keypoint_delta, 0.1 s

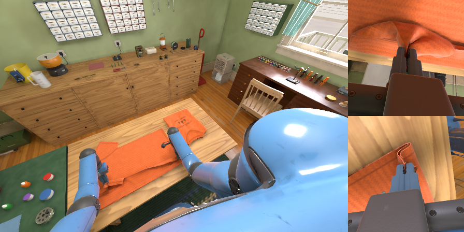R 30 893 401, 18 93 -33, 29 -37 -88, 4. L -436 863 228, 19 91 -36, 88 0 48, 7. Base. Head -29 49. Camera 946, 0 74 67, 100 1 0

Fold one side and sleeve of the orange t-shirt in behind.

R501500498501498496498502504 L502499498503501501495501497 B501500500
